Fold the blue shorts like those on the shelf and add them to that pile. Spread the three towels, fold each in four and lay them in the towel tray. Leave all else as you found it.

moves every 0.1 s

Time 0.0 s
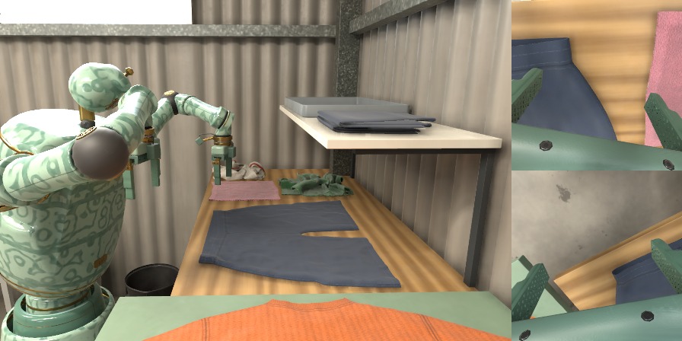C513 R429573486499600500525500597110e434534415 L473592589501600500525500597110e418526635

hold
B501502502
B504507508
R500500501 L500500501 B508515515
B512522522
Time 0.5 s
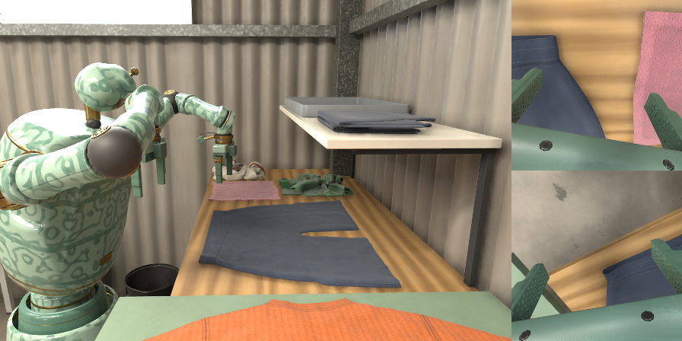C513 R432573491499600500523500597110e439534420 L473592594501600500523499597110e418526640

B516527528
B518532533
R500499500 B519535536
B520537538
B521538538
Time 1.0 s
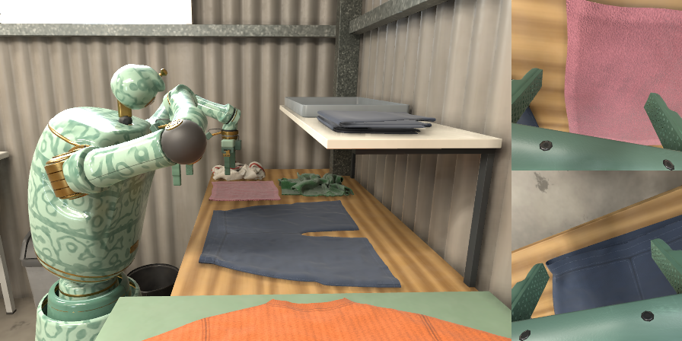C513 R451573520499600500508500600110e464534448 L476592628501600500509500600110e415526663

B520537537
B518534535
B516530531
B514524525
B510518518
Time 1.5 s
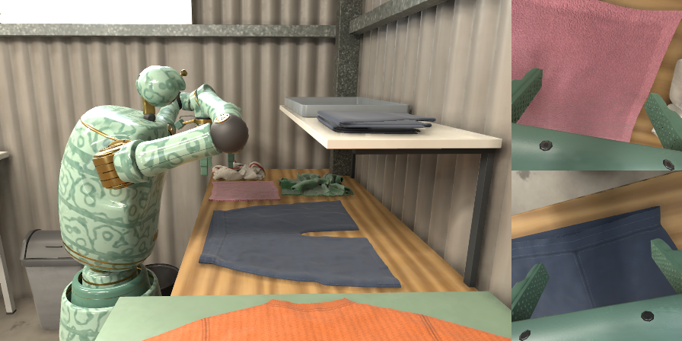C513 R462573546499600499497501600110e485534477 L475593657501600500497500600110e410526685

B506511511
hold
hold
hold
hold
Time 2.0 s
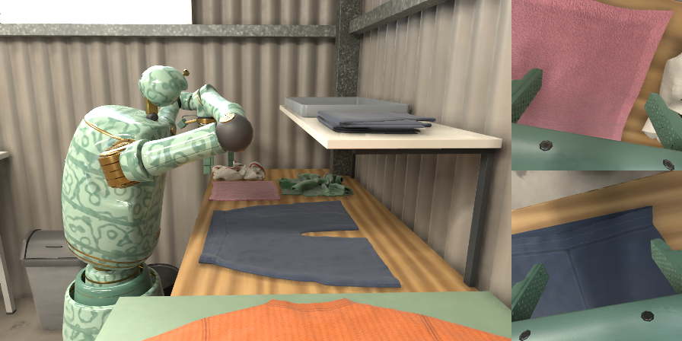C513 R463573549499600500496500600110e488534482 L475592659501600500496500600110e409526688

hold
hold
hold
L500499501500501500500
L502499504501504499500
L504499508503508497500
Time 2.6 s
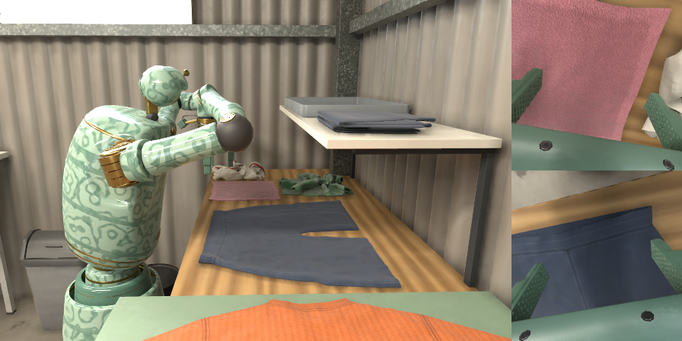C513 R463573549499600500496500600110e488534482 L475592660502600501499499600110e409526688

L507499513504514494500
L511498518506520493500
L514499520508524493500
L517502520510529493500e499526508
L520506516510533493500e500535510
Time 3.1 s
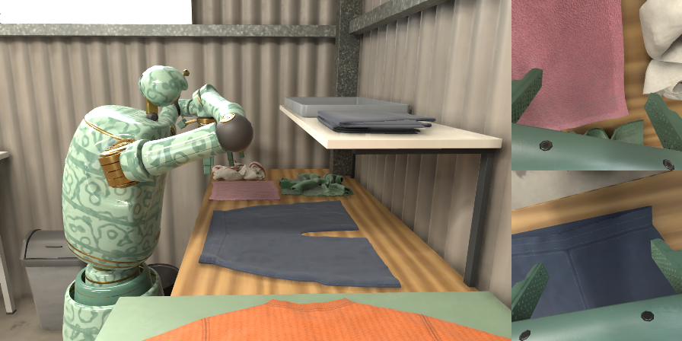C513 R463573549499600500496500600110e488534482 L482592670516598510537485591110e406536692

L524512507511537493500e508542509
L530518495511542494500e518546507
L536522480512547495500
L541521466515550494500e538544498
L543516454517552493500e545539492
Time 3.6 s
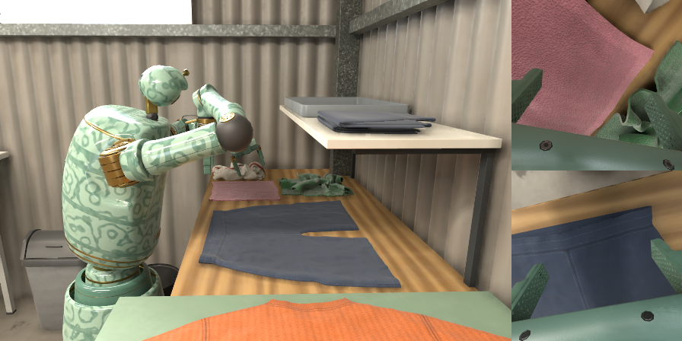C513 R463573549499600500496500600110e488534482 L497601666533594511585466539110e418561695

L545506444520554492500e551530487
L543498439524553490500e554521482
L540491436527551488500e554511478
L535485436528548488500e551503475
L528480440528543488500e545496475
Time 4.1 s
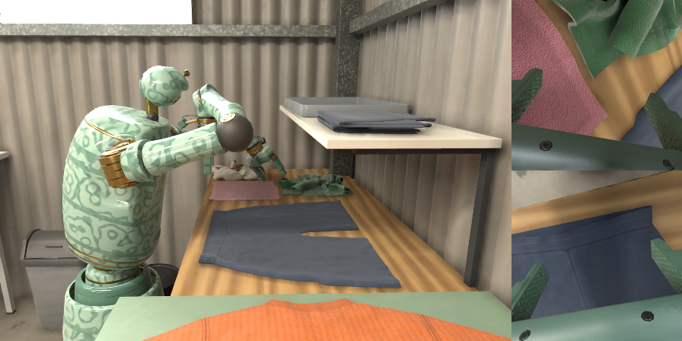C513 R463573549499600499496501600110e488534482 L521602635556582507566460437110e447571684

L521479446527537487500e538492476
L516481453525531488500e532490478
L511483461521524490500e525490481
L506486472515518492500e516491486
L503491483510511495500e509494492
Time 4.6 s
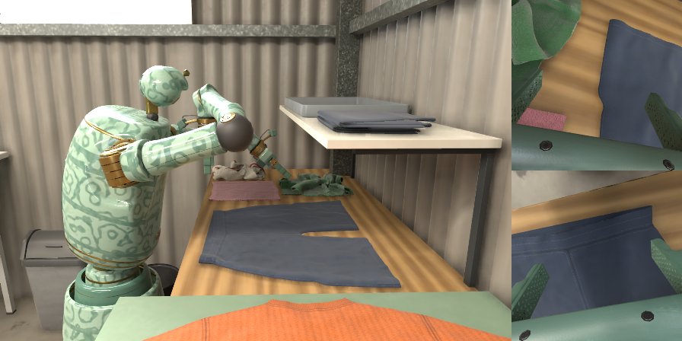C513 R463573549499600500496500600110e488534482 L532591608575566503508496400110e464565673

L501496492504505498500
hold
L499500500500500500500
hold
R499500500500500500489 L499500500500500500490
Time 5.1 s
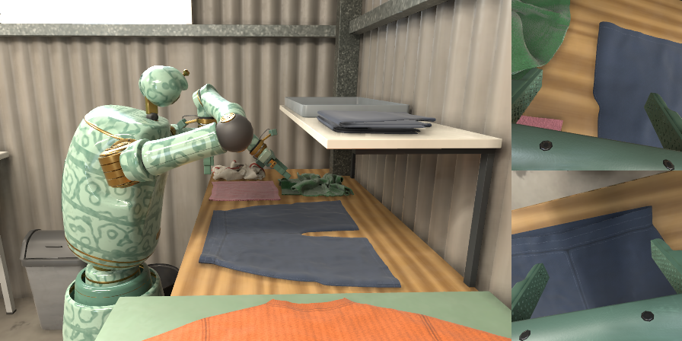C513 R463573549499600500496500600110e488534482 L532590606576564503503500400110e465565672

R501507506500500501500 L510504499
R503518515500500503489 L526510498500500500488
R504526521500500504500 L536514497
R504528522500501504489 L538515496499500500490
R504528522500500504500 L538514496
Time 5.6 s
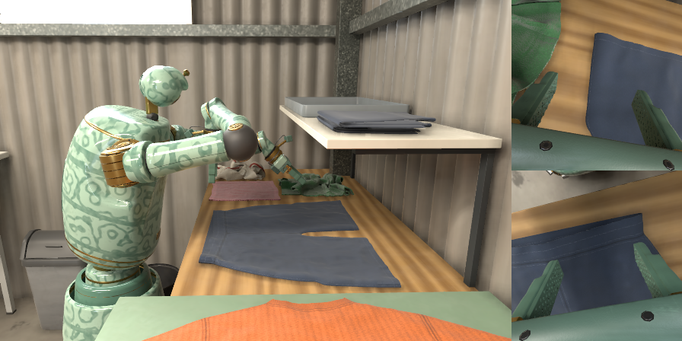C513 R465585558493600499496501600076e491541489 L548597605576565503503500400080e469569667

R504527522501500504488 L538514496500500499490
R504527522501501504500 L538515496
R504527522501501504497 L539515496500500499496
R503527517e502522514 L532514497
R502525510500500501497 L521514498499500499497
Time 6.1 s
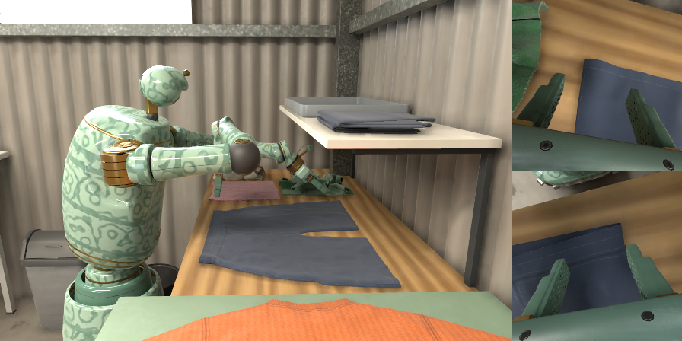C513 R467600569486599499497500600058e493552498 L568605603576565503504500400063e476573656

R500524505 L514514498
R500524504501500500497 L512513498500500499497
R500523503 L512513499
R500523503 L512514498
R500517502 L509510499
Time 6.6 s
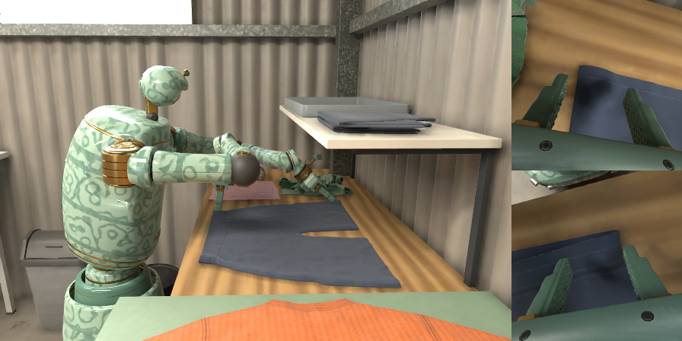C513 R467612571486599500497500600055e493561500 L574613603577564503504500400060e478576650

R500507501 L503504499
L500499500500500500500
hold
hold
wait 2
R499499500 L499498500
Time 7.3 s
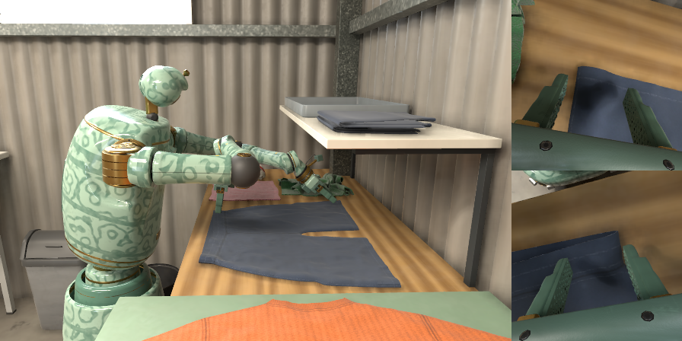C513 R467614571486599500497499600055e493562500 L575614603577564503504500400060e479577649

hold
R499499500
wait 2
R499503500 L499502500
R499507501 L500505500
R499508501 L500506500
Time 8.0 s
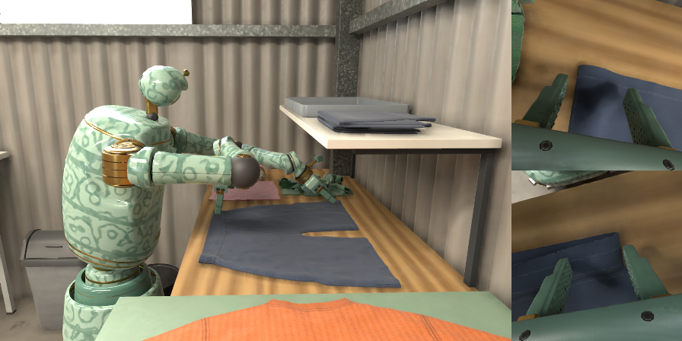C513 R467615571486599500497500600055e493563500 L575615603577564503504500400060e479577649

R500508501 L500505500
R500508501 L500505500
R500507501 L500506499
R499504501
hold
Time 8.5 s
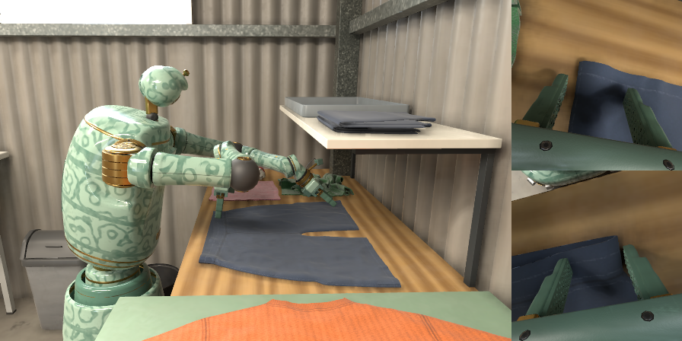C513 R467619572486599500497500600056e492565501 L576618603577564503504500400060e478579649

R500502500
hold
R499502500500500500493 L500501500500500500492
R500502499 L500501498
R500502498501499500493 L500500497500500500484
R500502496 L500500496
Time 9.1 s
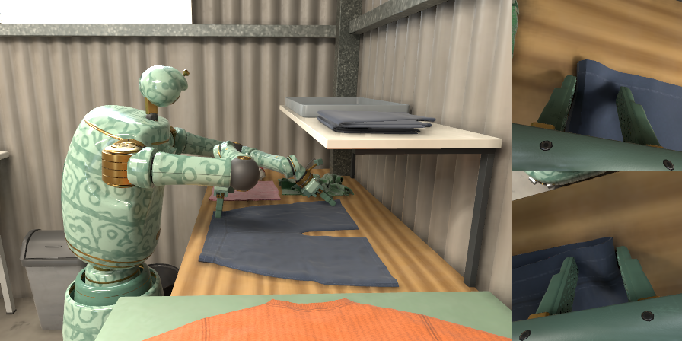C513 R467619571486599499497500600042e492564501 L575618602577564503504500400044e479579648

R500502496501500500492 L500501496500500501492
R499502495 L500501495
R499502495500500500493 L500500496500500500493
R499502495e500506495 L500500496
R499502496500500500493e500506495 L500501496501500500492
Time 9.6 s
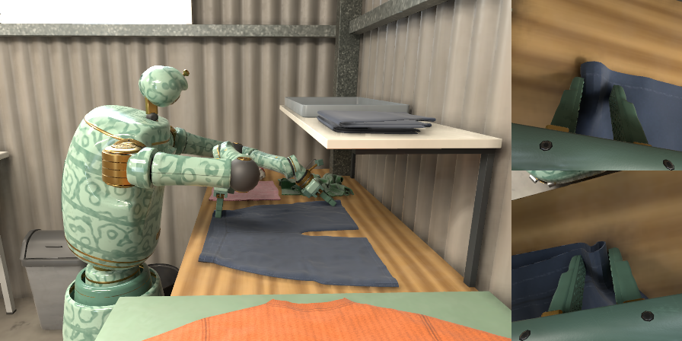C513 R467619569487599499496500600026e492565499 L575618600577564502504499400029e479579647

R499502495 L500501495
R500502495500500501493 L500501495500500500492
R500502495 L500501495
R499502495500500500494 L501501496500500501493
R499502495500500500494 L501501495500500501493
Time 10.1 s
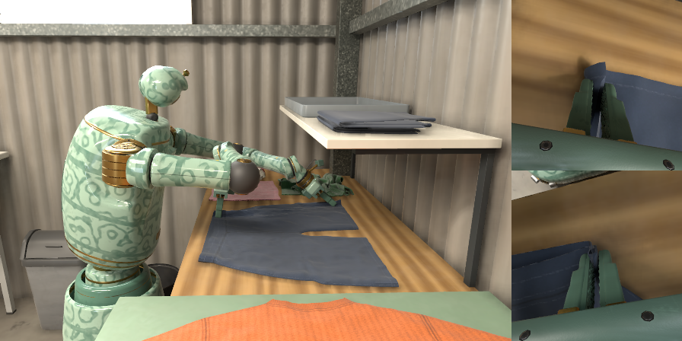C513 R467619567486599499497500600007e493565496 L575617597577564502503500400011e480579645

R499503495 L500501495500500500495
L500501497500500500495
L500501499500500500495
hold
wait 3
R499502498 L500500499
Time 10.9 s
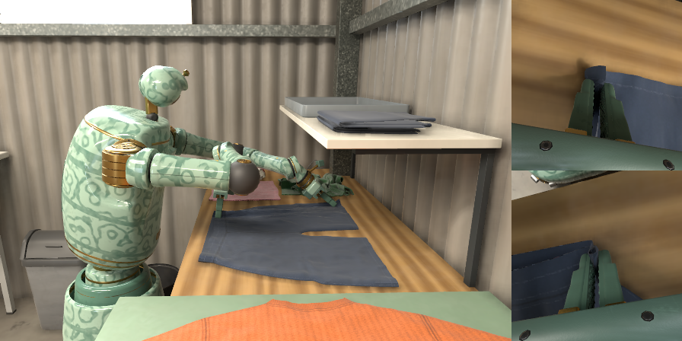C513 R468619566487599500496499600006e492565495 L576618596577564503503500400009e480579644

R499497497 L500493497
R499492497 L500484495500500499500
R499488498 L499479494500500497500
R499487498 L499478494500500497500e502489500
R499487498 L500479495500500498500
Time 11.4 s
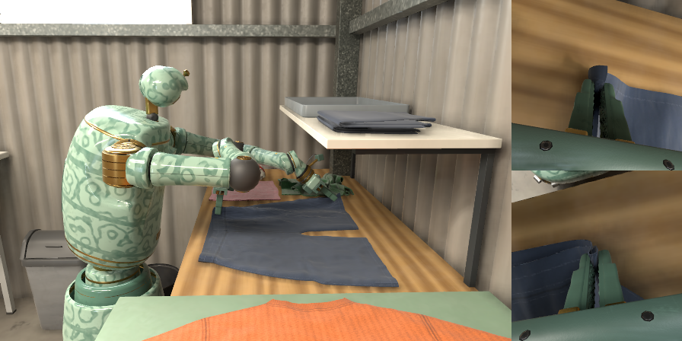C513 R468614565486599500497500600006e493562494 L576610594579562503504500400008e481576644

R499487498 L499480494500500498500
R499488497501500500500 L499482491500500497500
R499489496503500500500 L499484489500500497500
R499490495503500500500 L499484487501500498500
R499490496503500500500 L499484487500500498500
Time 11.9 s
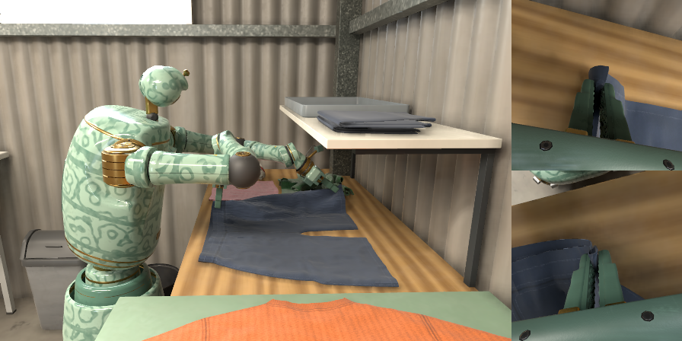C513 R468609563486599502497497600006e493559491 L575601589581559503503500400008e483572642

R498489496503500500500 L499484488500500497500
R499489495503500500500 L499485488500500497500
R499489494503500500500 L500486484500500498500
R499490493504500501500 L500487481500500498500
R499490492505500501500 L499488480500500497500
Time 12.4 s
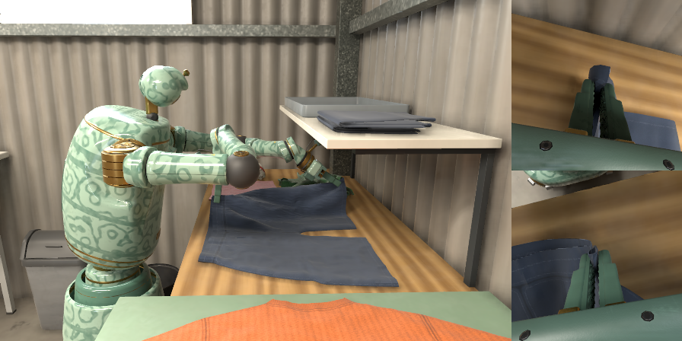C513 R467602560486599509497490599006e492558485 L576593580583555503503500400008e485570636

R499490493504500500500 L499489482
R499494496 L499493489500500498500
R499498499501500500500
hold
hold
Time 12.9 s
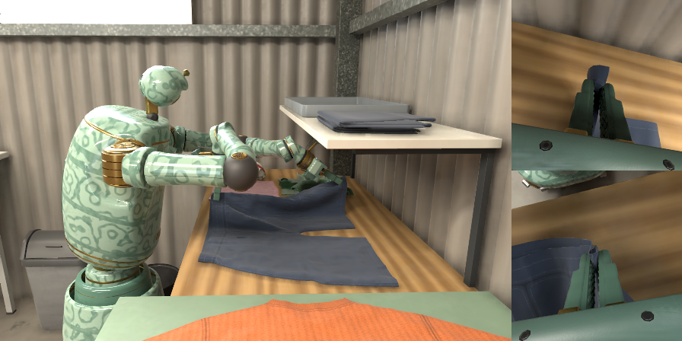C513 R467600558486598514497486599006e491558481 L575590575585553503503500400008e486569632

hold
hold
hold
hold
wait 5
B500499499
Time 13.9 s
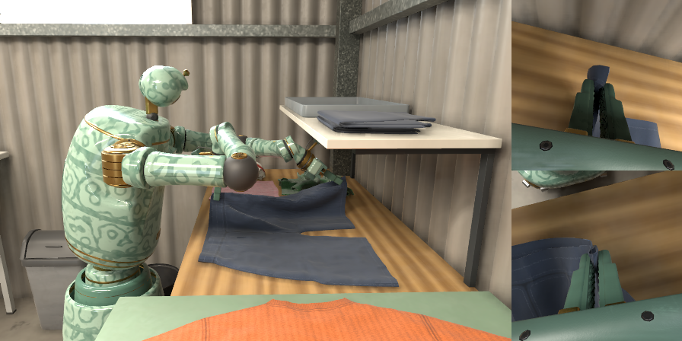C513 R467600558486598514497486599006e491558481 L575590575585553503503500400008e486569632

B501491493
B503477484
L500499496 B504463474
B504452465
R499499498 B504446461
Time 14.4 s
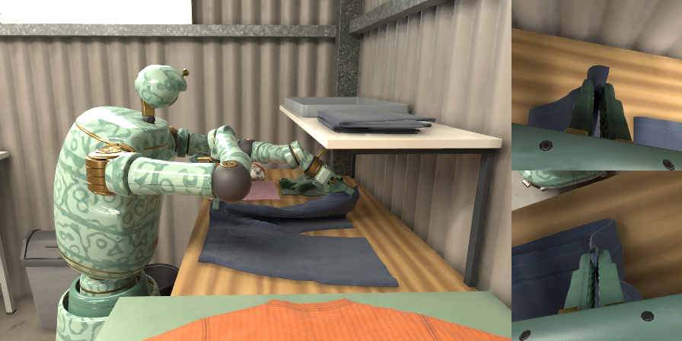C513 R470600532487598515506486599006e487558457 L579590539585553495494500400008e493569609

B505444460
B505448463
B504456468
L499499502500500500500 B503468477
B502483487
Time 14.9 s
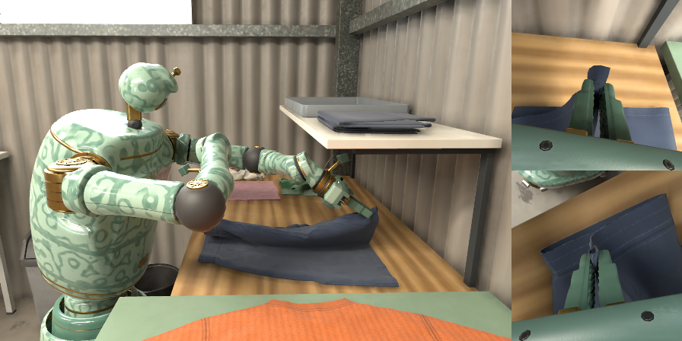C513 R468600497489598517517485597006e476558418 L577590491584553486483500401008e502569567

hold
L500499504
hold
hold
hold
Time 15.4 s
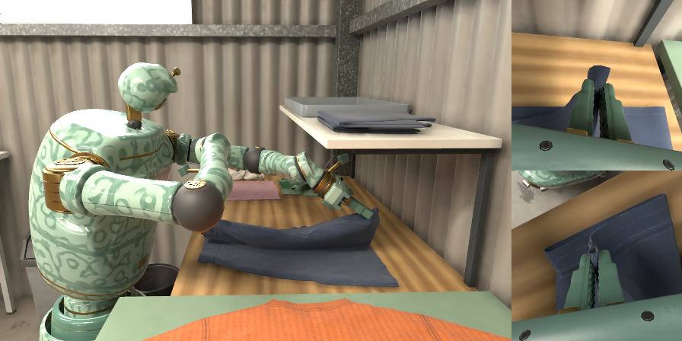C513 R468600497489598516518486597006e475558416 L578590491584553485482500402008e502569566

hold
hold
hold
hold
hold
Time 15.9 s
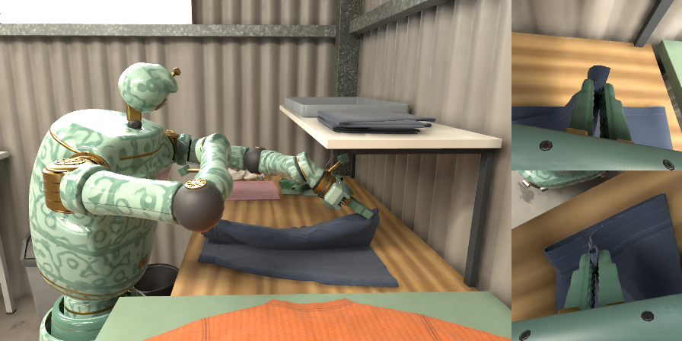C513 R468600497489598516518486597006e475558416 L578590491584553485482500402008e502569565

R499502499504499499500 L499504492503502499500
R499504497509498497500 L499509483506504499500
R499505496510497497500 L499511479508504499500
R499505497510497497500 L498510480508504498500
R499506497510498497500 L498510482507504498500
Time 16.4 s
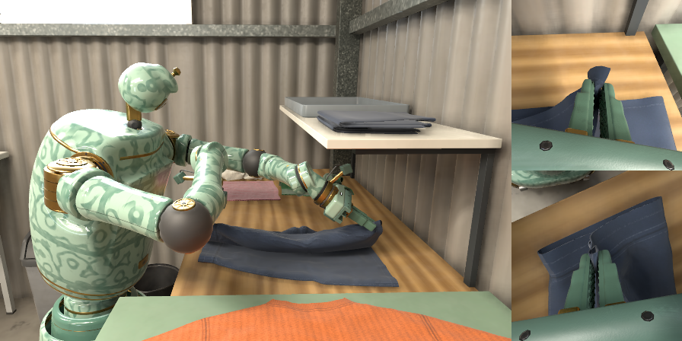C513 R468602496492595530513471595006e471565408 L577595483584553486477511403008e501569557

R499506497511498497500 L498510481507504498500
R499508497512497496500 L498514481509504498500
R499511496514496496500 L499517482511505498500
R499512496516496497500 L499519482511505498500
R499512497515497497500 L498519483511505498500
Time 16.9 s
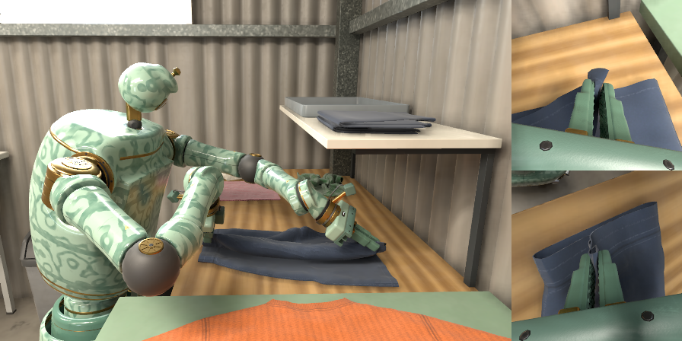C513 R468608494495583555505445584006e458577395 L577605472584553489469531410008e498571544

R499511498513497497500 L498516487509504499500
R499510498511496498500 L499513492506503499500
R499510498510496499500 L499512494505503499500
R500509499509497499500 L499511495505502499500
R500505499506498499500 L499506497503501500500
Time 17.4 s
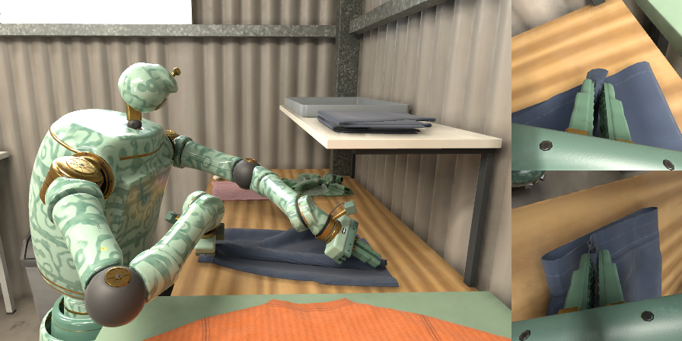C513 R469614493493571570498430571006e446586388 L577612467585553491465542417008e495573536

hold
hold
R499499501
hold
R499499499500500500514 L500498499500500500512
R499497497 L500497498
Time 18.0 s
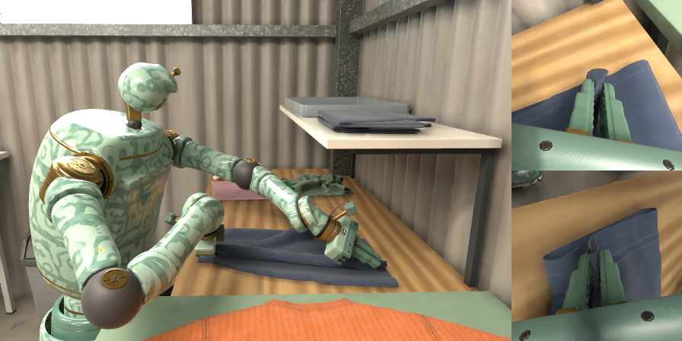C513 R468614493493571570498429571009e444587387 L577612467584553491464542417008e494573535

R499495496500500500509 L499496497500500499511
R500495495 L499495497
R500496495500500500510 L499495498500500500510
R500496495 L498495498
R500493492497500500505 L496493498497500501505
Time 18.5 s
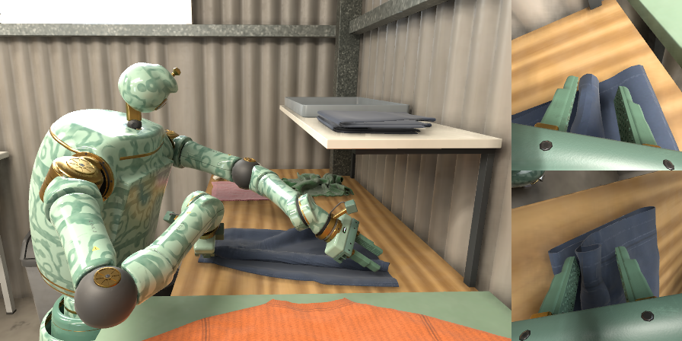C513 R469612490493571571498429571039e443585386 L576610466584553491464543417040e494572533

R500488485490500500500 L491488499492499501500
R500484481485500500505 L488484501488498502505
R499483480483500500500 L487484501486497503500
R501483482483500500503 L485485507487497503500
R504483487486500499500 L481486519490496504500e510500532
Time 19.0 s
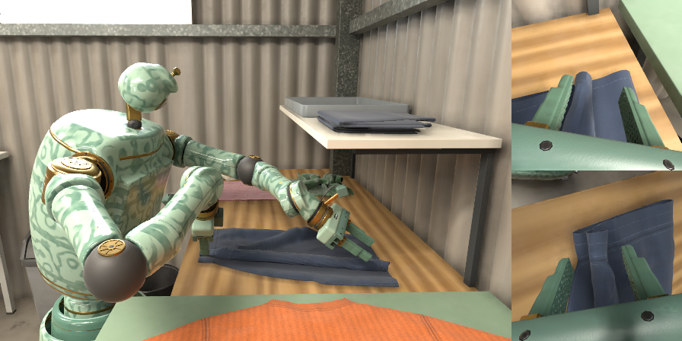C513 R469604480494586550497449586052e449572385 L570603466583553483466523409050e498572544

R507484492488501499500 L478487530493494504505
R507484494488501498500 L477488533494494504500
R507484494488500498505 L477489533495494505500
R507484494488500498500 L476489533495494506500
R507484493489501498500 L476489532494493505505
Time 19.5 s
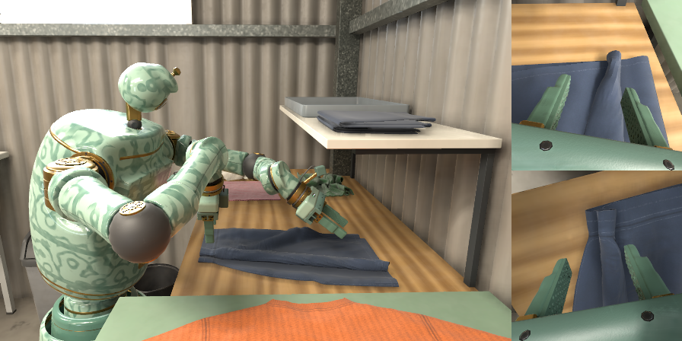C513 R473596476497595532497468595057e457559391 L559597482580557484474509404055e501573563

R507484493489501498500 L477489533494493505500
R505487494491501499500 L481491526496495504500
R502493498495500499500 L490496513
R500498499499500500503
R500500500500500500500 L500500500
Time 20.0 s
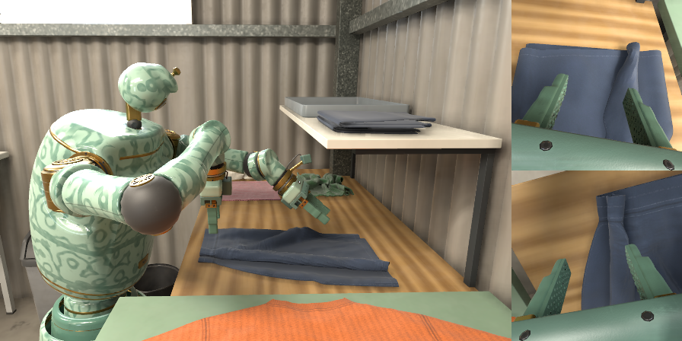C513 R475590474499598518497482598060e460551394 L550592493578561485482500402060e501574572

hold
hold
R499499500
hold
hold
R501500499499507501503 L489499513500495504500
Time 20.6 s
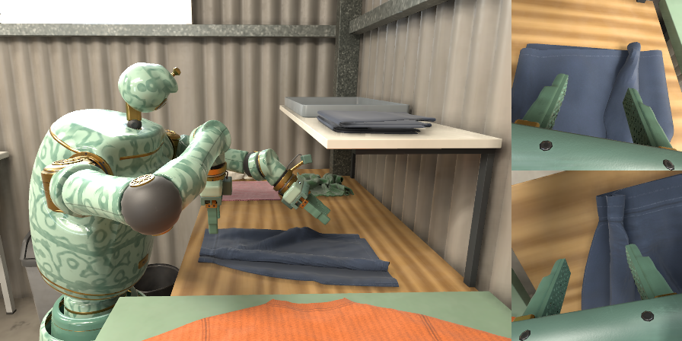C513 R476590474500598517497483598060e461551394 L550592494578561486482500402060e501574572

R503501498497514501506 L479499525499489508500
R503500499496517501500 L475499528499488508500
R503500499496517501503 L474499528500488508500
R504501498497517501500 L475499529500487509500
R504501498497517502504 L475498529500487509500
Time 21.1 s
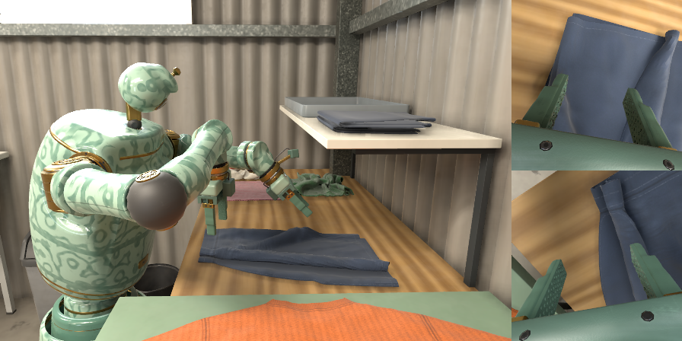C513 R477591473502599511524489596069e462549396 L538592506571571499501497400060e501570578

R503500498496517502500 L474498529500488509500
R502500498496517501503 L474498529500487509500
R503500499497517501500 L473498529500487510500
R503500498497517501503 L473499528500487510500
R503500499496516501500e505501505 L473499528499487509500
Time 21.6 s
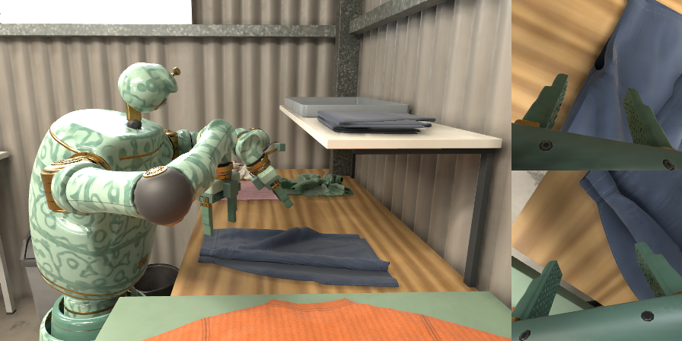C513 R480591472501600504557496582079e464548399 L523592523555582514526498404060e500554588

R504501499496516501504 L474498527499487509500
R509503504498515501500 L477499522498486509500
R515505509500514500503 L480501516495484508500
R518506511500513500500 L482502513494484506500
R518506512500512500504 L483501512495484506497
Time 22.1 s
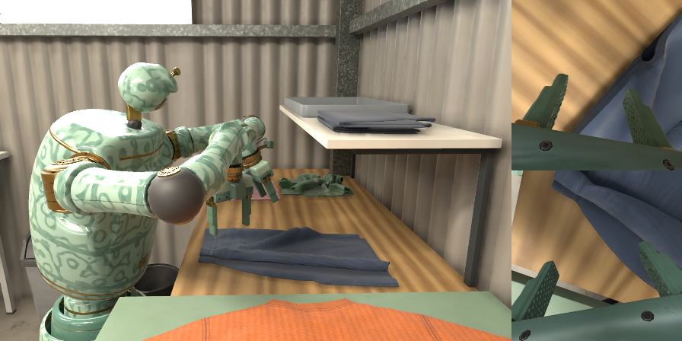C513 R485593474500600500576500565086e469550405 L512592533540590519549497413060e496545595

R518506512500512500500 L483501511495484506500
R518506511500513499504 L483501511494484506500e494498513
R518506511500513499500 L483501511494484507500
R517506512500513499503 L483501511494484507500
R518505512500513499500 L483501511494484506500
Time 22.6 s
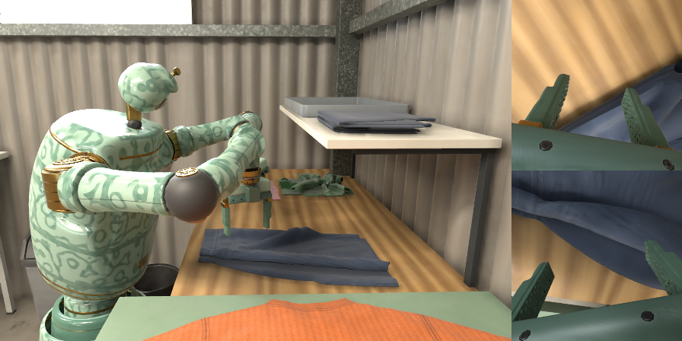C513 R496597482500600500591500542097e474552413 L502593540522596518575495435057e492542602

R518505511500512500504 L483501511494484506500
R518506511500512500500 L483501511494484506500
R518506511501513499503 L483501510495484506497
R517506512501513499500 L483500510495484506500
R517506511500513499500 L484500509494484505500
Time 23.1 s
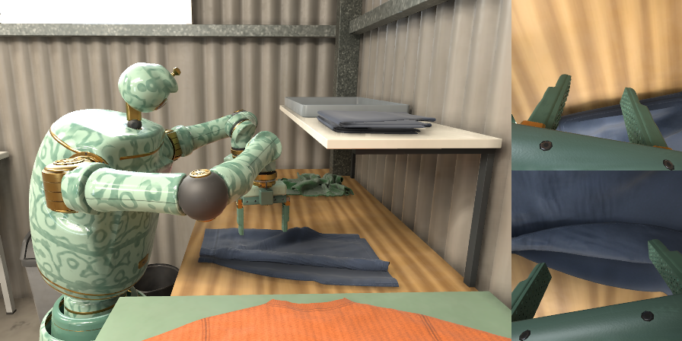C513 R506600488499600500598500518104e477555421 L493594545507599511592498461054e486542612

R517509511500512499500 L488501506495485504500
R517513511500511499504 L493502502496485502500
R517515511500511500500e505514518 L496502500496485501500
R516514512500511500500 L496501500496485501496
R516514512500511499500 L496501500497485501500
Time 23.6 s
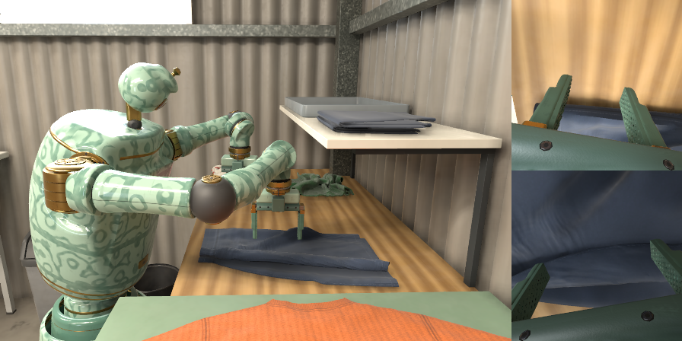C513 R516608495499600500600501495108e480560431 L489595547501600503599500490050e482543618

R515513510500510499500 L496501500497486500500
R508512506500506499500 L497500499498492500500
R502510502
R500509500 L499500500500500500500
R500509500
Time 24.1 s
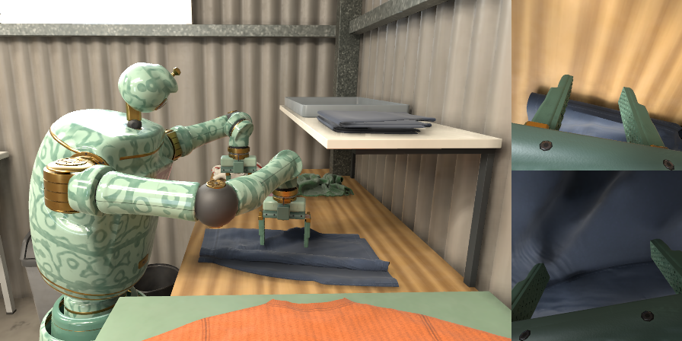C513 R520614498500600500599500486108e481564436 L488595547500600500600500503050e481543619

R499508500
R499507500 L500499500
R499505500
hold
hold
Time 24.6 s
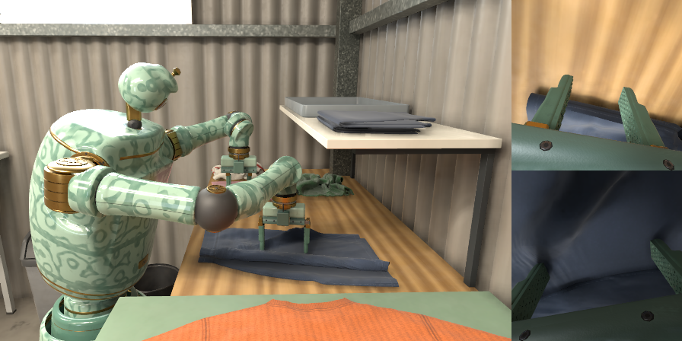C513 R520618498500600500599500486108e480566436 L488595547500600500600500503050e481543619

hold
R498499491
R497499481
R496499477
R495499478
